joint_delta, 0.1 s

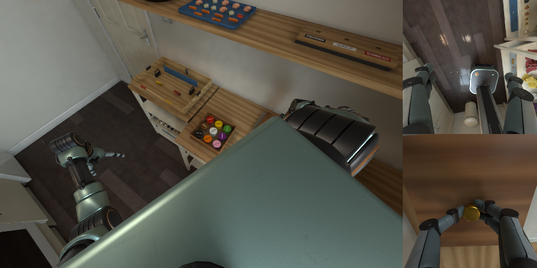R joints -22 60 45 85 -53 -156, 186 -728 905, 0 0 -100, -30 96 0, 15, tips 0 -16 144, 12 15 145, -12 16 145. L joints 24 0 77 0 -101 90, 544 236 1007, 0 0 -100, 0 -100 0, 126, tips 0 75 145, 12 -74 147, -12 -74 147. Torso joints 941. Base. Camera 107 -42 1684, 39 -28 -88, -58 -82 0

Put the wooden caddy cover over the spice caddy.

R350600646595546641485t500516493i500490496m500486495 L500501498502501500500 B500500500
